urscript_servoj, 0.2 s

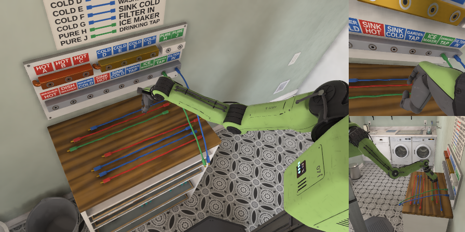R joints 26 19 70 -74 72, 601 -359 990, 18 28 -94, 33 -92 -21, 9, tips 17 30 107, 18 64 108, 6 43 74, -10 40 66. Torso joints 920. Base. Camera 413 319 1904, 4 -60 -80, -96 -24 13
servoj([0.4458, 0.3356, 1.2281, -1.2939, 1.2545])
rq_move(230)
set_thumb([0.017, 0.030, 0.107])
set_index([0.018, 0.064, 0.108])
set_middle([0.006, 0.043, 0.074])
set_ring([-0.010, 0.040, 0.066])
set_torso([0.920])
set_base([0.000, 0.000, 0.0000])

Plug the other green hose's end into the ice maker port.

servoj([0.4505, 0.3332, 1.2203, -1.2919, 1.2540])
rq_move(229)
set_thumb([0.017, 0.029, 0.107])
set_base([0.002, 0.000, 0.0318])
